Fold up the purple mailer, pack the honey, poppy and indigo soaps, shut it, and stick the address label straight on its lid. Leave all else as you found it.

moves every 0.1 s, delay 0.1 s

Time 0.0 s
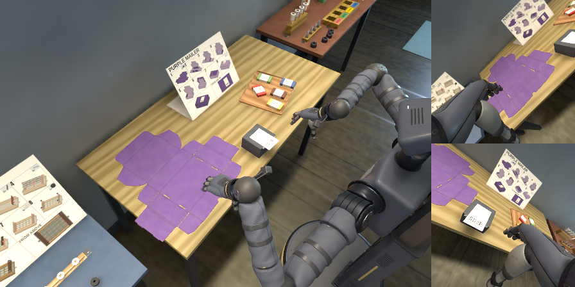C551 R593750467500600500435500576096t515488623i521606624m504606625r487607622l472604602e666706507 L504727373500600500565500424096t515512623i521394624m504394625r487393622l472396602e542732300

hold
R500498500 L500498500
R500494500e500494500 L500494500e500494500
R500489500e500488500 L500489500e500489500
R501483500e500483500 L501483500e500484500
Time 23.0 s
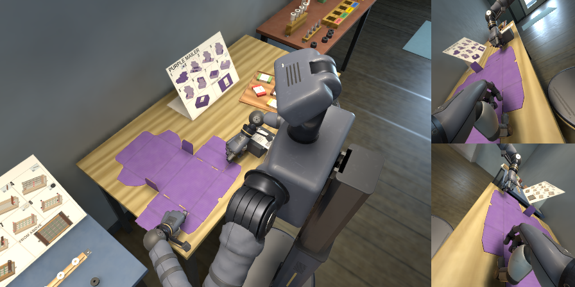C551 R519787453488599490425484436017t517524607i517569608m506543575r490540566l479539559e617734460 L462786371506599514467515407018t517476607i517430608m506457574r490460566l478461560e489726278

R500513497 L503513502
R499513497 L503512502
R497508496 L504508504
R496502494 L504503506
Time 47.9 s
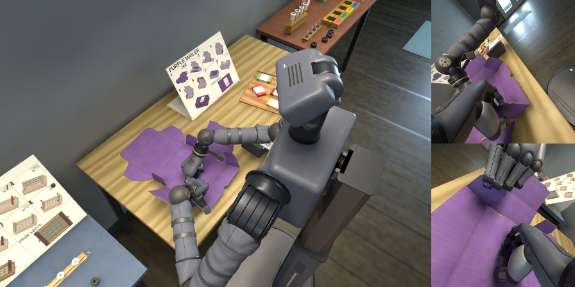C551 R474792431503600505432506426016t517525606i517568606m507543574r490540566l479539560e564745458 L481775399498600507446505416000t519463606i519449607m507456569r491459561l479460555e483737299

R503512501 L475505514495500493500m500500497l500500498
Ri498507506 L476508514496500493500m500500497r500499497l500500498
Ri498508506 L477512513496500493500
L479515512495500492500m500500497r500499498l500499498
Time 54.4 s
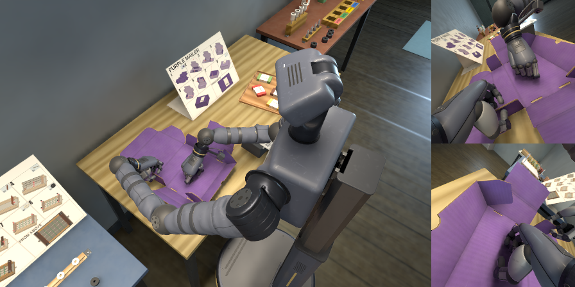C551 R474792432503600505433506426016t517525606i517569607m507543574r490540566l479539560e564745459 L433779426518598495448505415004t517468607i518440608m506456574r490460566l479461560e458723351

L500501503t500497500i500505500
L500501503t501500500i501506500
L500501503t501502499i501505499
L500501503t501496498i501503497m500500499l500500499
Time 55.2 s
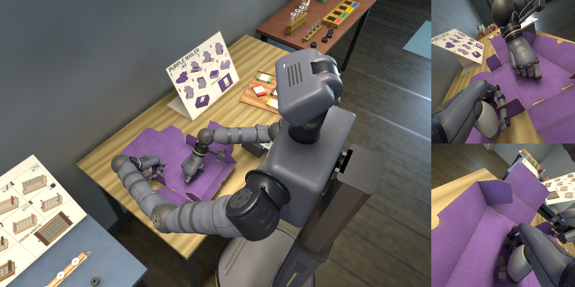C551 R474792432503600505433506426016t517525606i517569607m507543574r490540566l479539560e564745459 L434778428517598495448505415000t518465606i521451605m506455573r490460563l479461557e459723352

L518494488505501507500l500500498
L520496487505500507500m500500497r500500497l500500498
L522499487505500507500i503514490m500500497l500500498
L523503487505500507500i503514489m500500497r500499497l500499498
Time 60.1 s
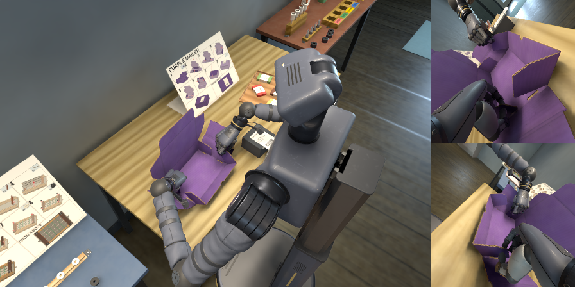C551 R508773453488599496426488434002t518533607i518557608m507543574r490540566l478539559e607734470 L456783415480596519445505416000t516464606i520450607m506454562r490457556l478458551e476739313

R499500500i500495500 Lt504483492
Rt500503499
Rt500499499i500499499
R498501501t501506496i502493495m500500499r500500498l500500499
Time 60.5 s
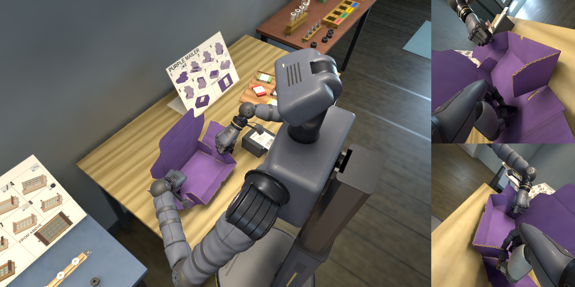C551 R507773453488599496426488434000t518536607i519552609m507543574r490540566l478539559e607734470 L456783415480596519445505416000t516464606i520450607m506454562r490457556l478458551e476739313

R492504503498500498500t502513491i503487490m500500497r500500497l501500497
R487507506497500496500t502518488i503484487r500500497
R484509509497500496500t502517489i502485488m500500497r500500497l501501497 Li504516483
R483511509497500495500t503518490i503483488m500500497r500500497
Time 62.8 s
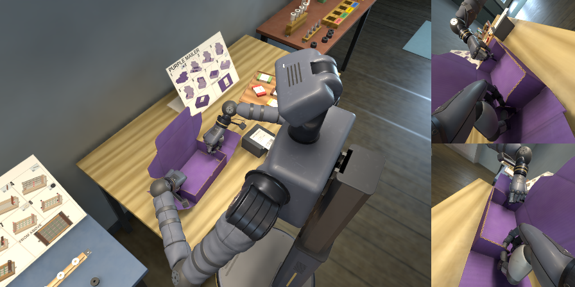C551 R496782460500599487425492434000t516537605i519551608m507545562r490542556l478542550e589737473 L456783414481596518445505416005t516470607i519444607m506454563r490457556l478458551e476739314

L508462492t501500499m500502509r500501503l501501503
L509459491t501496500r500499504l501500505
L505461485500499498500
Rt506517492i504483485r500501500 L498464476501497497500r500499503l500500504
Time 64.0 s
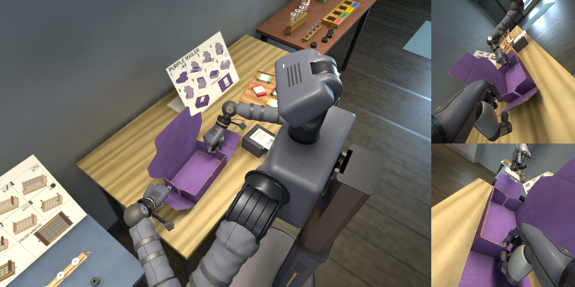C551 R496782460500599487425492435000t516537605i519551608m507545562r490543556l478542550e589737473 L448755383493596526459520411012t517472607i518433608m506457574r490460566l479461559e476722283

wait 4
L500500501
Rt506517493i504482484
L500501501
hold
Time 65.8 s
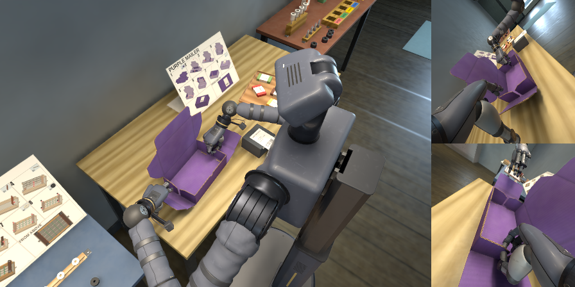C551 R495782460500599487425492435000t516537605i520551608m507545562r490543556l478542550e589737473 L448755382492596525459520411096t516511623i523395625m505398626r490460566l479461559e476722282

hold
L498501499t500492501i501504501m500504499
L491501491501499499500t500488501i500512501m500512499
L484502482502498499500t500486501i500513501m500512500
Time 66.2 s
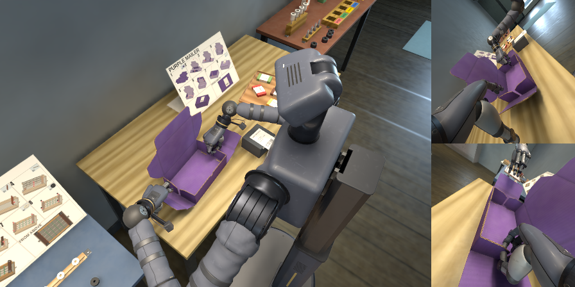C551 R495782460500599487425492435000t516537605i520551608m507545562r490543556l478542550e589737473 L447755382493596526459521411095t515507624i524398625m506397625r490460566l479461559e476722282

L481507479503498499500t500487500i500511499m500513500
L483514481504498498500t500487500i500510499m500512500
L488522487504498498500t500487500i500511500m500512500
L493527492504499498500t500487500i500513500m501512500
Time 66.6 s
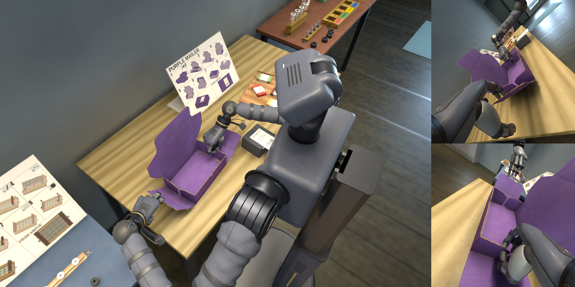C551 R495782460500599487425492435000t516537605i520551608m507545562r490543556l478542550e589737473 L440759373494595531463526411061t515490624i523414625m506414625r490460566l479461559e479720278

L496530497504499498500t500489500i500512500m501512500
L499530501505499498500t500491500i500511500m500512500
L507525512507499498500t500499500i500502500m500502500
L514519523510500497500t501487497i500507499m499506498r500500498l500500498
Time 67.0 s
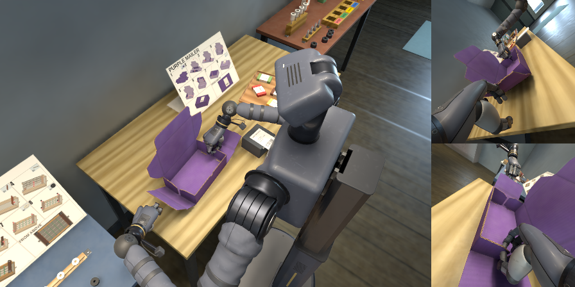C551 R495782460500599487425492435000t516537605i520551608m507545562r490543556l478542550e589737473 L439771373496593538465534413033t515477624i523429625m506429625r490460566l479461559e484726280

L518511529513501496500t500499500i500501500m500501500r499500500l501500500
L518504531516502495500t501489498i499506499m500507499r500500499l500500499
L518499531519503494500t502480493i499511497m500512496r500500497l500500498
L517497531520504494500t502475491i499514496m499514495l501500497
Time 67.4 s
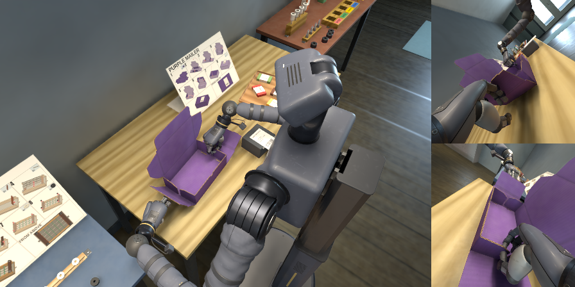C551 R495782460500599487425492435000t516537605i520551608m507545562r490543556l478542550e589737473 L447774386503582557466554423020t516469623i523434624m506434624r490460565l479461558e491735288

L517496530519504494500t499511503i501495502m500495503r500500502l500500502
L517495531516505495500m501488505r500500502l500500502
L518495533508506497500m501486505r500500502
Rt508517493i505482483 L518496532498507501500t499507501m501491502r500500501l500500501
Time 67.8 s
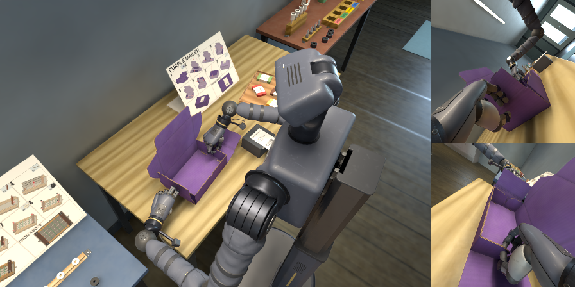C551 R495782460500599487425492435000t516537605i520551608m507545562r490543556l478542550e589737473 L456772400514565575467574442023t516471624i524434625m506432625r490460565l478461559e496744301

L514500526488506505500m500499500
L511505520481505508500i501495501m500502499
L509509515477504510500i501493501m500503499
Rt509519490l500500501 L507512511476503511500i501492502
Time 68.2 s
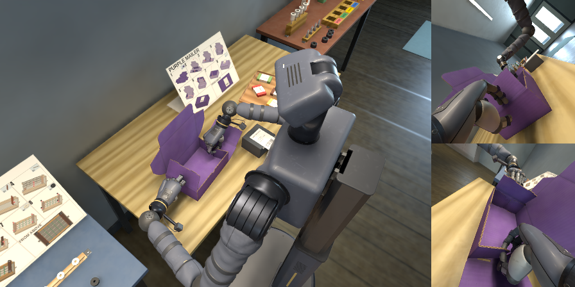C551 R496782460500599488425492434000t515535607i519551608m507545562r490543556l478542550e589737473 L461771409514578561456560433026t515475624i523436624m506431625r490460566l478461560e491743305

R499506500 L506517508475502512500i502493502
Rt511522487i504484485 L505521506475501513500i502497502
L504525505476500513500
L503529503477500513500i502499502
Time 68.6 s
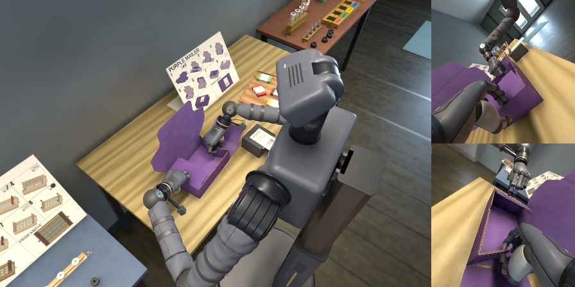C551 R496782460500599488425492434000t514534608i520549607m507545562r490543556l478542551e589737473 L462770411501594535447530421029t515475624i523430624m507432625r490460566l478461560e480738306

L502532501482500510500
L499534498487499506500i503496504
R497502502500500499500i504485487 L496502502500500499500t500502500i504491505m500496501
L496503501501500499500i504489506m500494502
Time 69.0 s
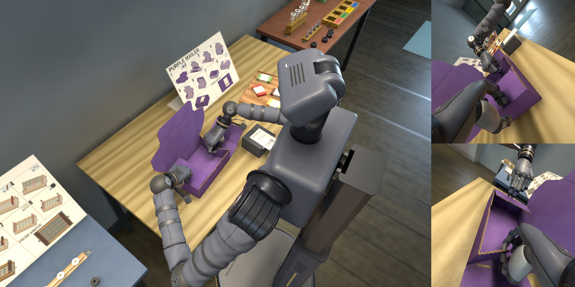C551 R496782460500599488425492434000t514534608i520550607m507545562r490543556l478542551e588737473 L463769413492597522445514418024t515475624i523437622m506434624r490460566l478461560e475737311

R497502501 Lt500501500i503488504m500497501
L501506500498500502500i502487503
Rt512523486i504486488 Li502485502
Li502484502
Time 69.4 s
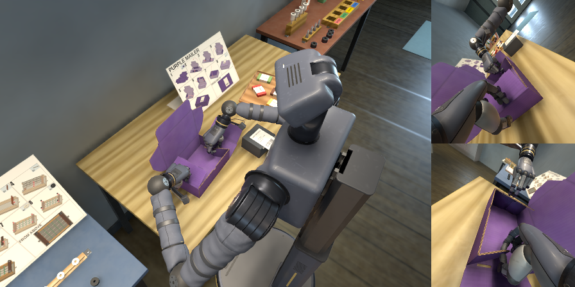C551 R496782461501599489425493434000t514533608i520549607m507545562r490543556l478542551e588737473 L462768413493597524445517418029t515476624i524436626m506429626r490460566l478461560e475737311

Li502483502m500501500
Li502483502
Li502482501
Li502482501
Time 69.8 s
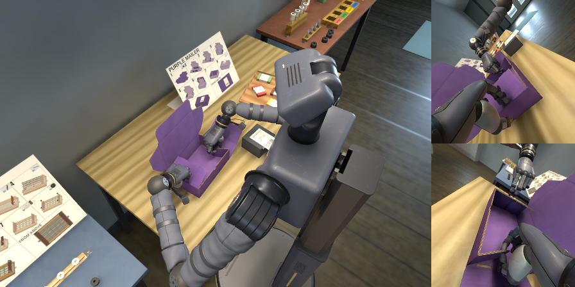C551 R495782461501599489425493434000t514533608i520549607m507545562r490543556l478542551e588737473 L462768413493597524445516418029t515476624i524435626m506430626r490460566l478461560e475737311

L501506501498500500500i502481501
R499504499t512523485i504486489 L500506502496503496500
R499506499 L499506504494506492500i502482502
R499507499 L499506504493508490500i502482502
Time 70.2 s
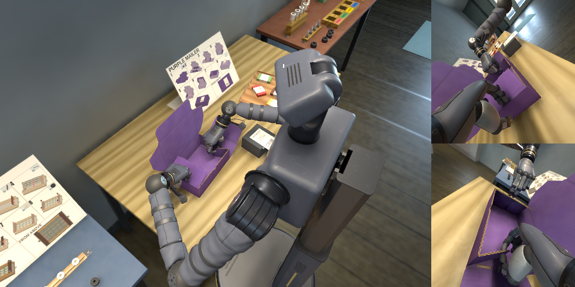C551 R495782461501599489425493434000t514533608i520549607m507545562r490543556l478542551e588737473 L462769413498598521442516420030t515476624i524432625m506430626r490460566l478461560e473736312

R499509500i503487490 L499506505492508490500i502482502
R499510500 L499506505492508489500
R499512500499501500500t506523486i503485489 L500506505494507490500i503482502m500499500
L503506506500501494500m500498500
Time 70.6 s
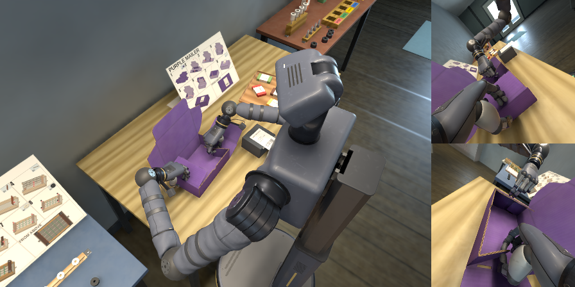C551 R495783461500599489425493434000t514533607i520550606m507545562r490543556l478542551e588737473 L461769414514598511436518425031t515476624i523429626m506432625r490460566l478461560e468734321

L505506506506495499500m500497500
L505506504510493501500i501492500m500497501
L504506503511493501500i500499499m500496501
L504507502513493501500i499504499m500495502
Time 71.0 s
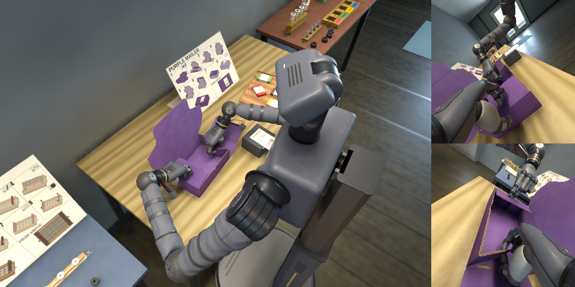C551 R495783461500599489425493434000t512534607i520549605m507545562r490543556l478542551e588738473 L464769416516596522440527425037t515476624i526415627m506433624r490460566l478461560e471736320

L504508501514493501500i499506499
L503509501513493501500i499508499
L502509500512494502500i499508499m500494502
L501508500508496501500i499508499m500494503
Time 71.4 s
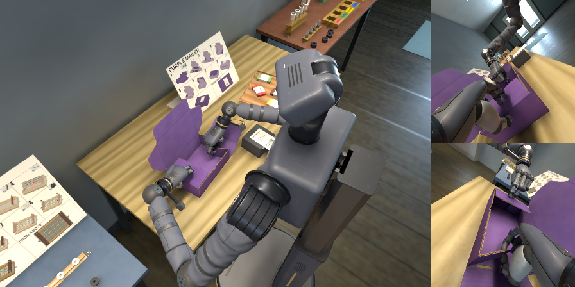C551 R495783461500599489425493434000t512534607i520549605m507545562r490543556l478542551e588738473 L465770417512590543447542426034t515476624i525422626m506432624r490460566l478461560e480741313

L500506501503498500500i499508500
Li499509499
Li499508499m500503499
Li499508499m500504499
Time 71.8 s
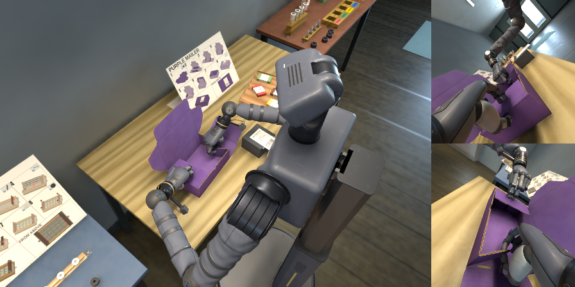C551 R495783461500599489425493434000t512534607i520549605m507545562r490543556l478542551e588738473 L466771418511587548449546428035t515476624i524427625m506426627r490460566l478461560e484742311

L497504499t500499500i500504500m500503499
Lt501493499m500504498r500500499l501500499
L497505500498499501500r500500497l501500497
L497510501494499504500t501494499i499505499m500503499
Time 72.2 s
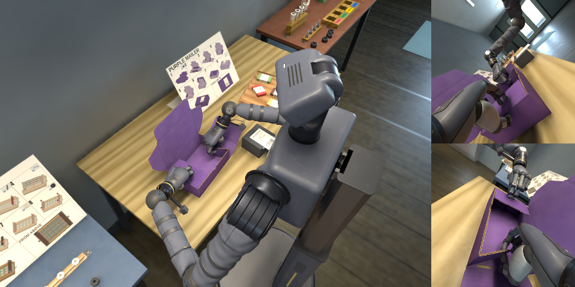C551 R495783461500599489425493434000t512534607i520549605m507545562r490543556l478542551e588738473 L466771417510587548449546428030t515474624i524427626m506431625r490460565l479461559e484742311

L498515503489499507500t500495499m500502500r500500497l500500497
L499517504485498509500r500500497
L499518504482498510500t500498500l500499498
L499516505482498510500t501500501i500502500m500501501r500499498l500499498
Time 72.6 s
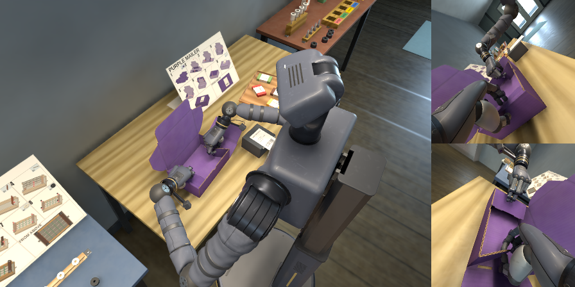C551 R495783460500599489425493434000t512535607i520549605m507545562r490543556l478542551e588738473 L466775418500594535446529421024t514471623i523431625m506432624r490460561l479461555e481741312

L499514505483498509500t501501500i500499500
L499510503488498506500t501501500i500498500r500499500
L498507501494499503500m500499500r500500501l501500501
Lt500500501r500500502l501500502
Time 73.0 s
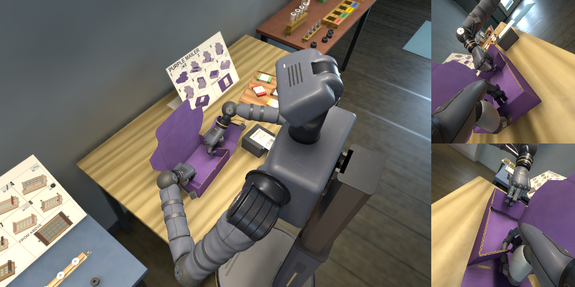C551 R495783461500599489425492434000t512535607i520549605m507545562r490543556l478542551e588738473 L466778419489598516446508416027t515474624i523430625m506432625r490459560l478460554e477740318

Lr500500502l500501502
Lt500497499m500501500
Lt500498499
L497504499t500494499i500501501m500502500
L497504498498499501500t501490498i500503500m500505499
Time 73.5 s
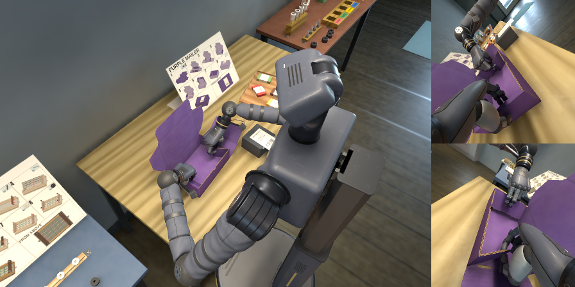C551 R495783461500599489425493434000t512535607i520549605m507545562r490543556l478542551e588738473 L466778419489598516445507417028t515474624i523430625m506431624r490459562l478461556e477740318

L496504496497499501500t501490498
L495504496497499501500t501490497i500505499m500506498
L495503496497499501500t501490497i500506499m500507498
L496502496i500506499m500507498r500500499
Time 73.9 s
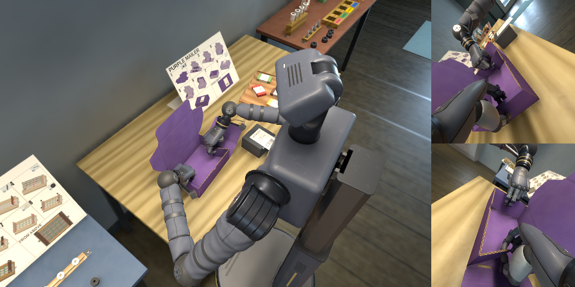C551 R495783461500599489425493434000t511535607i520549605m507545562r490543556l478542551e588738473 L465779418487598513446504416021t515468623i523431625m506433624r490459562l478461556e477740318

L496502497498500501500t501492498i499506499m500508498l501499499
L497501498t501491498i499506499m500508498
Lt501492498i499506499m499508497r500499499l500499499
Lt502491497i500507498m499510496r500499498l500500499
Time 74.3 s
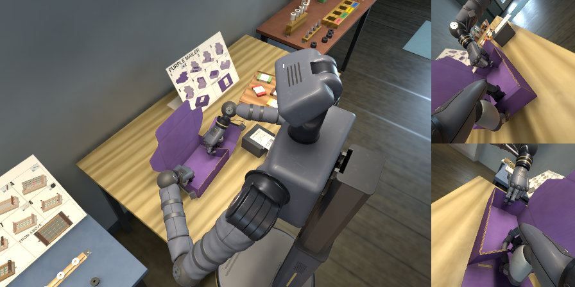C551 R495783461500599489425492434000t511535606i520549605m507545562r490543556l478542551e588738473 L464779416486598510446501416012t515463622i523435625m507436624r490459561l479460555e476740318

Lt502490497i500508498m499510496l500500499
Lt502489496m500510496l500500499
Lt502488496i499507498m500510496
Lt502487495i499507498m500511496r499500499l500500499
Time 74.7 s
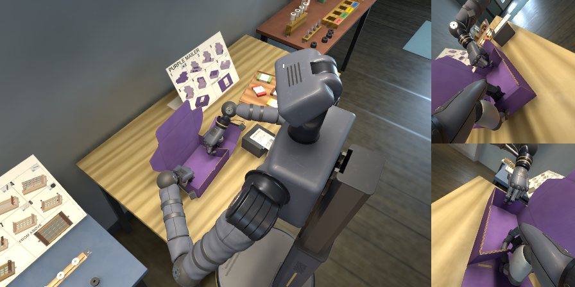C551 R495783461500599488425492434000t511535606i520549605m507545562r490543556l478542551e588738473 L464779416486598510446501416007t515461621i524438624m506439624r490458560l479460554e476740317

L499500501501500500500t502485495i499507498m499511495
L499500500505501497500t503484494i499508498m499512495r500500499l500499499
L499500500509502494500t503483493m499512494r500499499
L498501500510502493500t503482492i498509497m499513493r500499499
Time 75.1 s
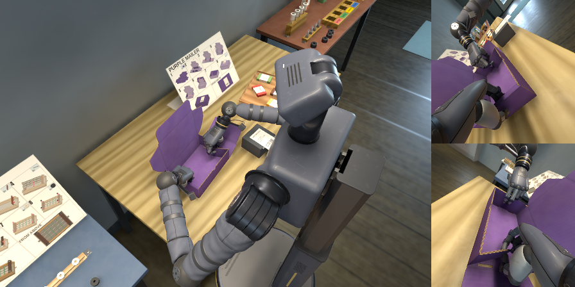C551 R495783461500599488425492434000t511535606i520549605m507545562r490543556l478542551e588738473 L464779416487598513446504416004t515460622i524440624m506441624r490458559l478459553e477740316

L498502499511502493500t503480492i498510497m499514493l501500499
L498501499511502493500t503479491r500500499
L499501499510502494500i498511496m499515492
L499501501507501496500t504479490i498512495m499517491
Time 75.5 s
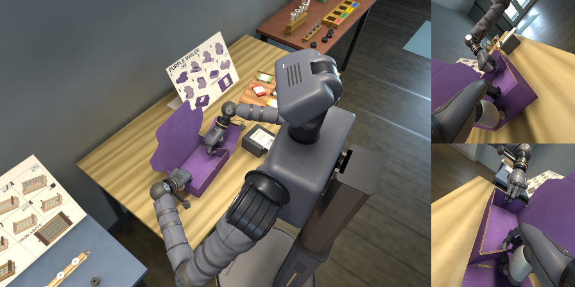C551 R495783461500599489425492434000t511535606i520549605m507545562r490543556l478542551e588738473 L464779415498596529444523420003t515459622i523440625m507440625r490458558l479459552e479740312

Lt504478490i498513495m498518490
Lt504477489
Lt504476488m499518489
Lt506475487i498513494m505518489
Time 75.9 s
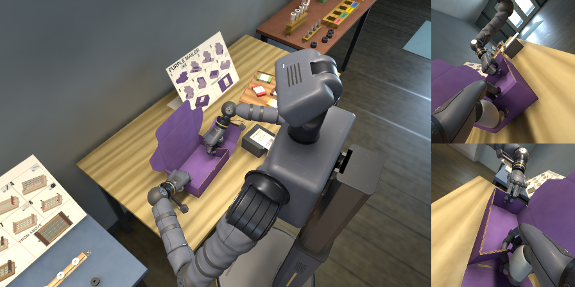C551 R495783461500599489425492434000t511535606i520549605m507545562r490543556l478542551e588738473 L464779416502594535445530422003t513459622i523441625m500441625r490458557l479459552e480740311

L499501501499500500500t505480491i499510496m505515492
L499503501497499502500t502493498i500503499m503505498
L499504501494498504500t501500500i501500500m499500500
L499507500492498504500i500501500m498501500
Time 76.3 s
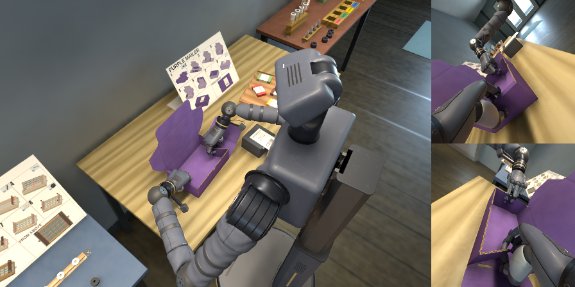C551 R495783461500599489425492434000t511535606i520549605m507545562r490543556l478542551e588738473 L464779416500594533444527422003t513459622i523441625m502441625r490458557l479459552e479740312

L499509500492498504500t500499500i500501500
L499510500494499503500t500499500
L499510500496499502500t503504502m505500499r500502509l500502507
L499512500497499501500t503500501i500503499m506502499r500502507l500502506
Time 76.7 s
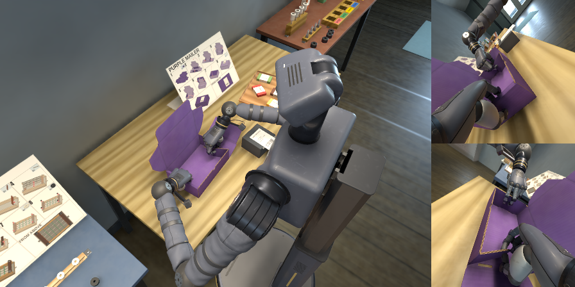C551 R495783461500599489425492435000t511536606i520549605m507545562r490543556l478542551e588738473 L464780416494597524445517418006t512460622i523439625m500439625r490458557l479459552e478740313

L499514499497500500500t503495498i499505498m505504498r500500502l500500502
L500516499496500500500t501494498r500499498l501499498
L500518499495500500500t501496499i499504499r500499498
L500520498495500500500r500499498l501499498
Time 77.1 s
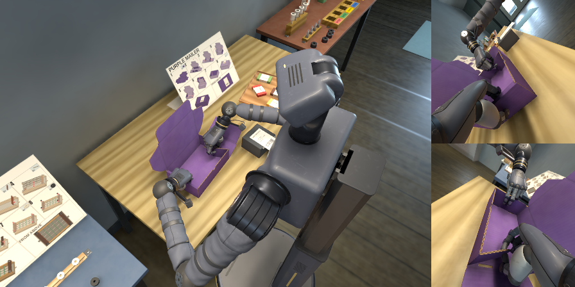C551 R495783461500599489425492434000t511536606i520549605m507545562r490543556l478542551e588738473 L464781416491597524445515418006t515461622i523441625m506440624r490459559l478460556e478740313

L500522497495500499500t501494498i500503499l500499498
Lr499499499l500500498
L500521496495500498500t500495499l500500498
Lt500494499
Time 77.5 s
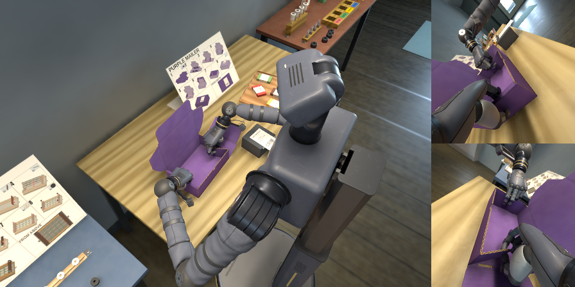C551 R495783461500599489425492435000t510536606i520549606m507545562r490543556l478542551e588738473 L464781417489597523445513418006t515462623i523442624m506441624r490457556l478459553e478740314

Rt509519489i503485490 L500521496t501492498i499503499m500502499
Lt499507500i500500501m500500501l501500500
Lt499513500i501500500m500500501
Lt498517499
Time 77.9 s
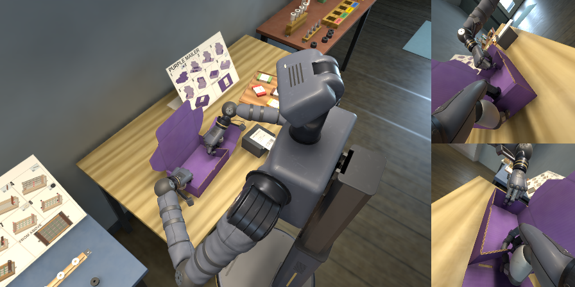C551 R495783461500599488425492435000t510536606i520549606m507545562r490543556l478542551e588738473 L464781417489597522445512417007t515463623i523442624m506442624r490456555l478459552e478740314

Lt499508499i500500499m500500499r500500501
Lt500497500
Lt501493501
Lt501494501
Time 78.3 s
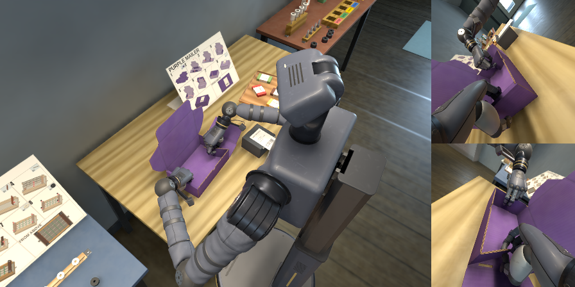C551 R495784461500599488425492435000t510536606i520549606m507545562r490543556l478542551e588738473 L464781417489597522445513417019t514476622i524442624m506442624r490457554l478459552e478740314

hold
Lt500498500
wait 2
L500521495
hold
L499521496
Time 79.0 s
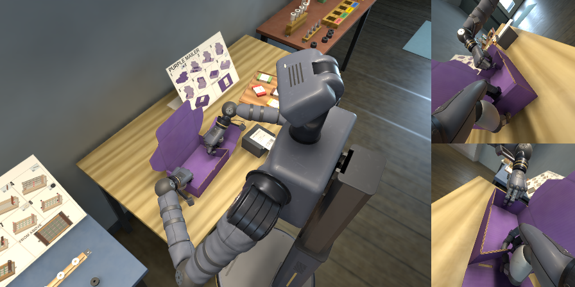C551 R495783461500599488425492435000t510536606i520549606m507545562r490543556l478542551e588738473 L464781417489597522445513417012t515469623i524442624m506442623r490457554l478459552e478740314

hold
L499522496
L499522496496501497500r500499502
L499522496
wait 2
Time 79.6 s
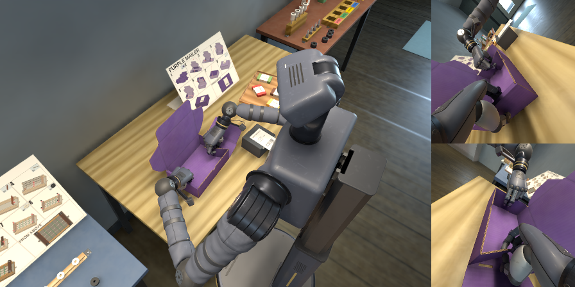C551 R495783461500599488425492435000t510536606i520549606m507545562r490543556l478542551e588738473 L464781418489597523444513418012t515469623i524442624m506442623r490457553l478459552e478740315

L500523496
L500525496
L500527496
L500528495
hold
Lt501498499
hold
Lt501497499
hold
L500524495
L499521495
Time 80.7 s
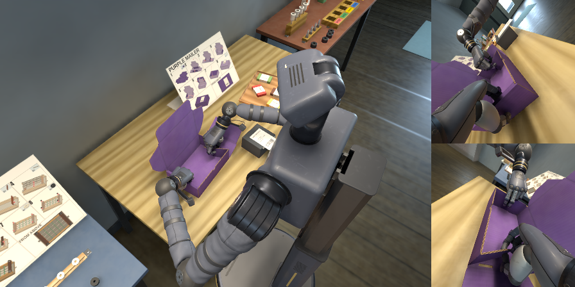C551 R495783461500599488425492435000t510536606i520549606m507545562r490543556l478542551e588738473 L464781418488596524444513418013t515469623i524442624m506442623r490457552l478459552e478740315

L499520495
hold
hold
Lt500500501i497513496m499510497
hold
